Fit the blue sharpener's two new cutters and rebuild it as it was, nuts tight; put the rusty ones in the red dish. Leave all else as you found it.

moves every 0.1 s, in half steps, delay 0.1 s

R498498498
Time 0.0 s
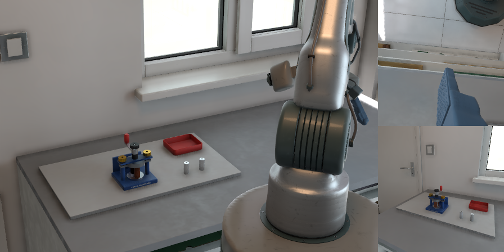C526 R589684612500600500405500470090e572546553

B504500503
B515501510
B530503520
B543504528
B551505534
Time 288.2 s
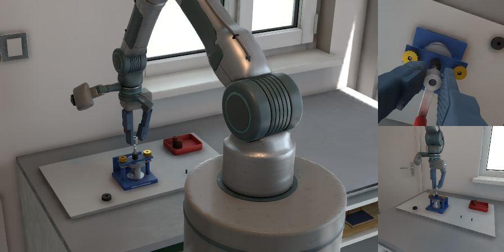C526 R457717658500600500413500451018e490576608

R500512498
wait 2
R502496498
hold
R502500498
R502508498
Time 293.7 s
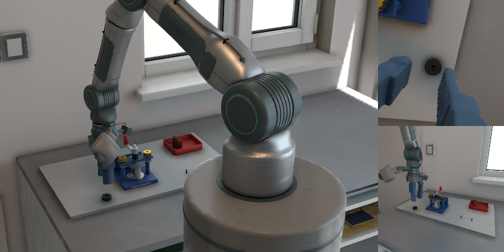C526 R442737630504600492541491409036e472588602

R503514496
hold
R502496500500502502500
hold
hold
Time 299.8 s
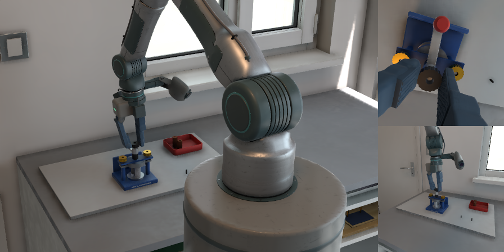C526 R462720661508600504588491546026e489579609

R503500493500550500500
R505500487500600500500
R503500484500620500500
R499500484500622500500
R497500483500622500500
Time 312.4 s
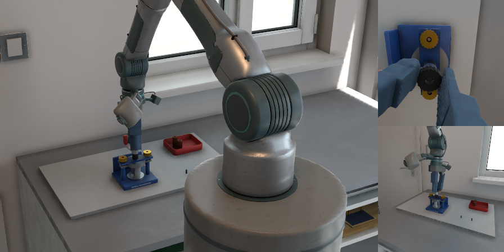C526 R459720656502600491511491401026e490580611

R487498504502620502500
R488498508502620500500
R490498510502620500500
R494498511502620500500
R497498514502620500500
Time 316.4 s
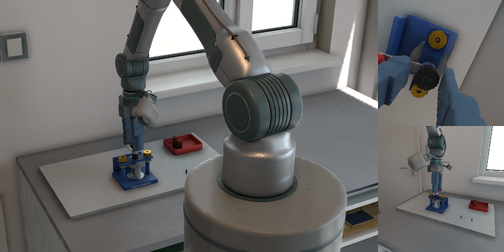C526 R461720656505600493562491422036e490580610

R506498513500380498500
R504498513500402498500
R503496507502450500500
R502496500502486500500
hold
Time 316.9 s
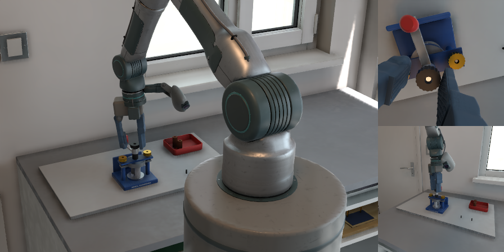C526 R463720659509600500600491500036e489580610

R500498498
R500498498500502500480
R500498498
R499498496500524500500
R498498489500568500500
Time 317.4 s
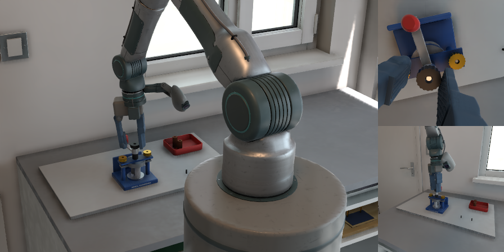C526 R463720659509600500600491500036e489580610

R496498487500604500500
R494498487500620502500
R492498488502622502500
R490498490502620502500
R487498493500620502500
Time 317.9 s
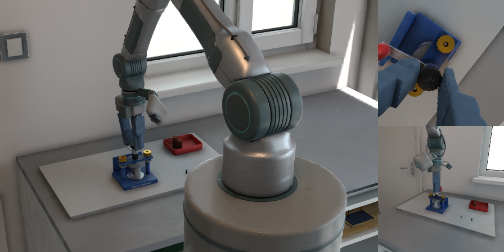C526 R461720657507600493563490423026e489581611

R487498495500620502500
R486498499502620502500
R487498502502620502500
R489498506502620502500
R490498508502620502500
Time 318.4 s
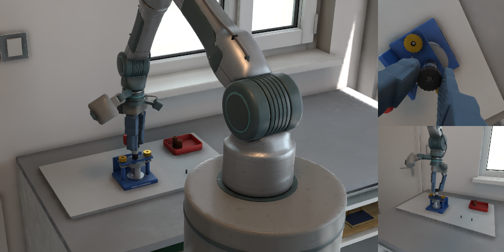C526 R457720656497600491459491409026e491580611

R494498511502620500500
R496498511502620500500
R500498512502620500500
R502498513502620500500
R506498511502618500500
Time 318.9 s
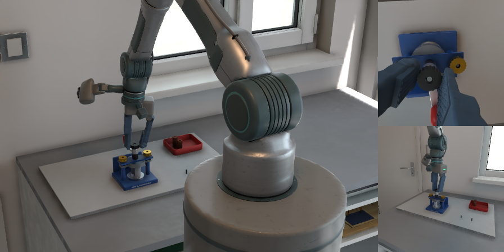C526 R455721659491600499400491497026e492579611

R508498510502616500500
R511498508500616500500
R513498507500614500500
R513498505502614500500
R514498501502614500500
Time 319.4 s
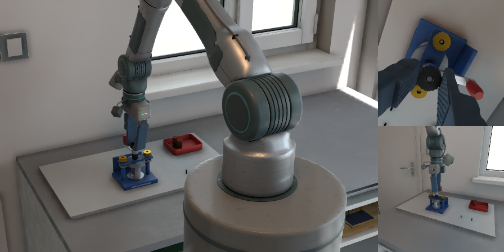C526 R457721662495600507450491586026e491578610

R515498499500616500500
R515498495500618500500
R513498494500608500510
R509498496500566498500
R504498499500512498500
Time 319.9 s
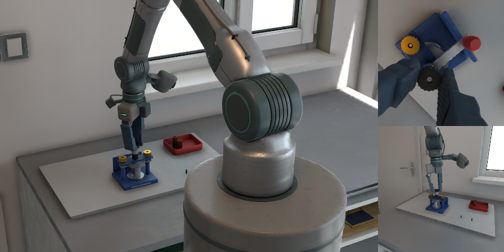C526 R461721662504600508549491587026e490579609

R497498504500450500500
R491498506500404500500
R485496505500384500500
R484496499500384500500
R485496495500384500500
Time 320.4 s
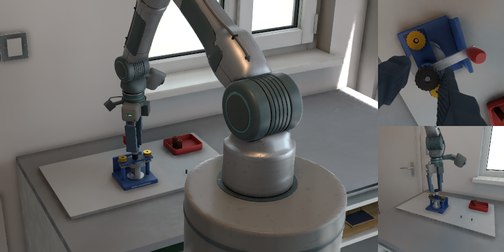C526 R459721663501600509504491600036e490579610

R487498491500384500500
R490498490500386502500
R491498486500386502500
R493498482500384502500
R496498481500380500500
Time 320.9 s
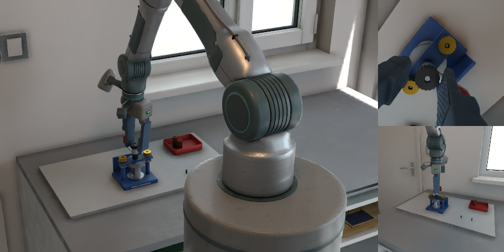C526 R455721662493600504415491552036e491579610

R501498482500380500500
R504496480500380500500
R508496481498380500500
R511498484498378500500
R515498487498378500500
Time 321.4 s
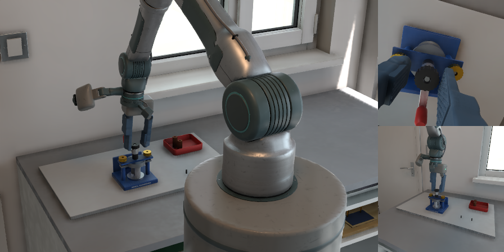C526 R455720657493600496415492448036e491579610

R516498489498380500500
R518498493498380500500
R519498498500380500500
R518498501500380500500
R518496503500380498500
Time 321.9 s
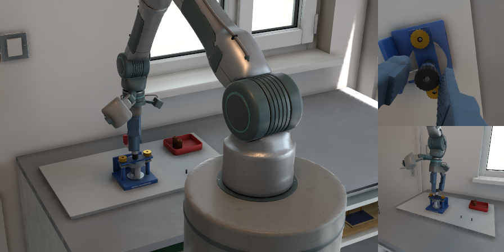C526 R459721655500600491510491401036e491580611

R517498507500380498500
R514496511500380498500
R509498514500380498500
R503498515502384498500
R502498511502420498500
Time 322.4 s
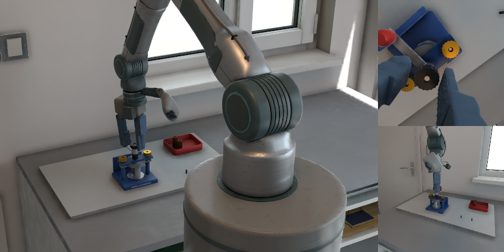C526 R463721658508600496593491465036e490580610

R501496504500466500500
R502496498500494500500
hold
R500498498502502500480
hold
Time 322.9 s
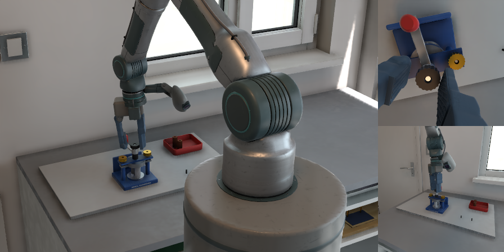C526 R463721659509600500600491500036e489580610

R498498498500504500500
R499498494500540500500
R498498487500586500500
R497498485500612502500
R494498487500618502500
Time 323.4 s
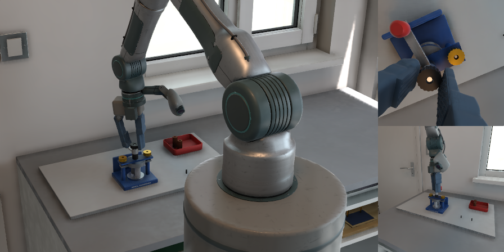C526 R462721658509600498595491470026e489580610

R492498488500618502500
R489498492500618502500
R487498493500618502500
R486498497500618502500
R488498500502618502500
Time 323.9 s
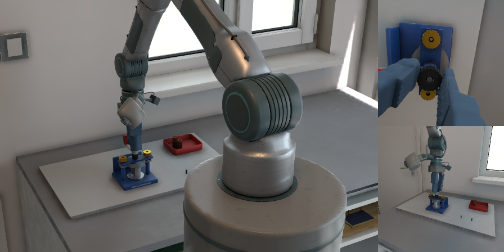C526 R459721656502600491517491402026e490581611

R487498504502618502500
R489498506502618502500
R492498509502618500500
R494498511500618500500
R496498511502618500500
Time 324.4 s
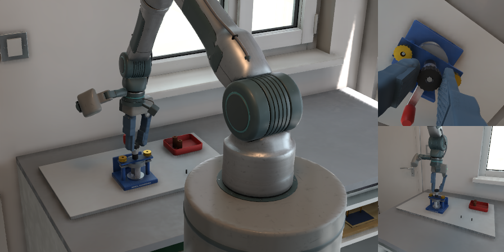C526 R456721657493600494421491439026e491580611

R500498512502618500500
R504498513502618500500
R506498511502616500500
R508496510502614500500
R511496508502614500500
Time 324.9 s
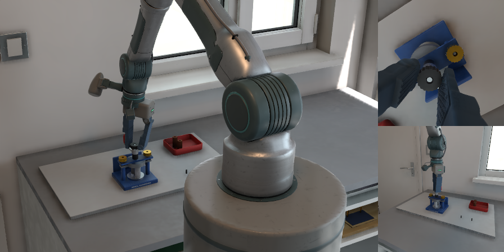C526 R456721661492600503410491542026e491579610

R513496507500614500500
R513496505500612500500
R514496501502612500500
R513498498502590500500
R508498500500546500500
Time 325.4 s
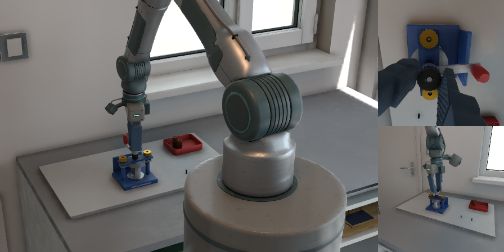C526 R458721663499600509489491599026e490578609

hold
hold
R504498499500532500500
R509498498500562500500
R509498496500574500500
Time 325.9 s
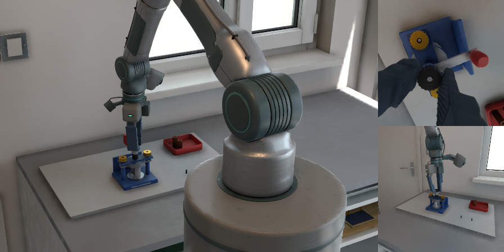C526 R459721663501600509516491598027e490579609

R509498494500568500500
R505498495500542500500
hold
hold
R500498498500504500500
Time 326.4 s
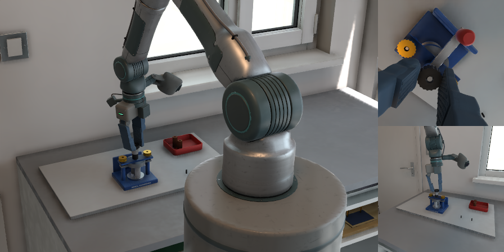C526 R461721662505600507557491582026e489579609

hold
hold
R500498500500502500510
hold
hold
hold
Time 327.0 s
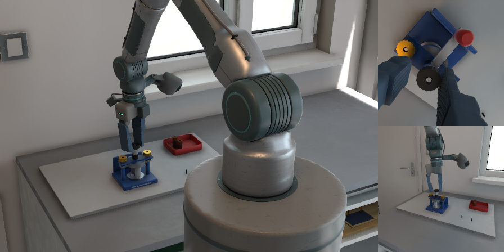C526 R461721662505600507558491581036e489579609

R503494496
R502476498
R504452499500500500524
R504420499502494500500
R508402491500484500500
R516412472496452501500
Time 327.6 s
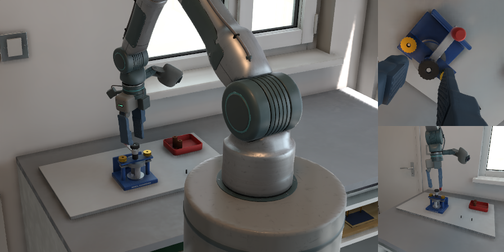C526 R461712662505600508556491582048e492573606

R525440454491420502500
R533472445489396502500
R533490443490390500500
R528498450492408498500
R519498463496436499500
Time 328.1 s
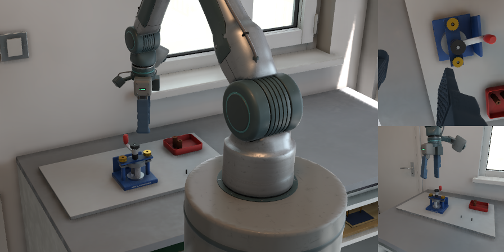C526 R467698652500600503488497599060e500559597

R510498480498466500500
hold
hold
hold
R502498498
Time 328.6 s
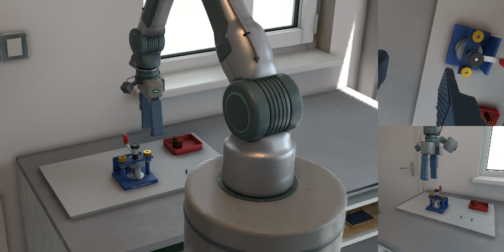C526 R470698647500600501458499591060e501558596

hold
hold
hold
hold
hold
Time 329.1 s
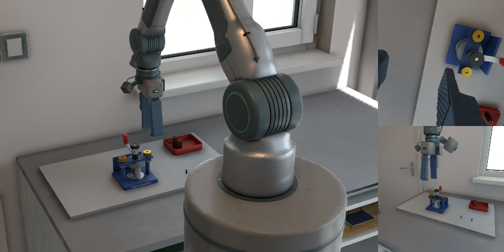C526 R470698647500600501459499591060e501558596

hold
hold
hold
hold
hold
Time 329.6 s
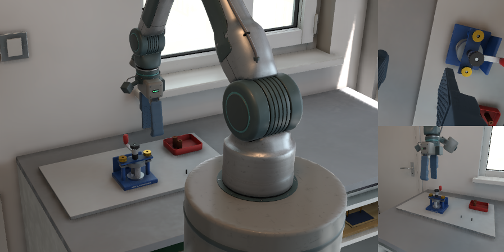C526 R470698647500600501459499591060e501558596

done
